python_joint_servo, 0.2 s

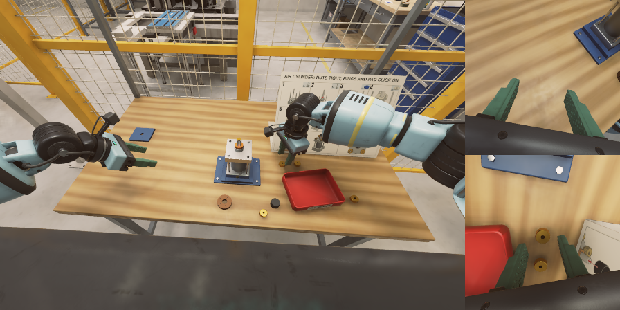R joints 96 30 -96 82 -97 79 -58, 532 -166 57, -1 0 -100, 93 36 -1, 43. L joints 53 75 -49 120 -102 47 -6, 455 295 125, 45 -45 -77, -71 -71 0, 64. Torso joints 483. Base. Camera 133 4 558, 62 3 -78, 6 -100 0
right.servo_j([1.675, 0.515, -1.671, 1.430, -1.686, 1.372, -1.011])
right.gripper.move(0.043)
left.servo_j([0.917, 1.315, -0.852, 2.103, -1.779, 0.820, -0.098])
left.gripper.move(0.064)
torso.move(0.483)
base.move(0.000, 0.000, 0.000)

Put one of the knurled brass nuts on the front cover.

right.servo_j([1.637, 0.501, -1.684, 1.397, -1.710, 1.335, -1.023])
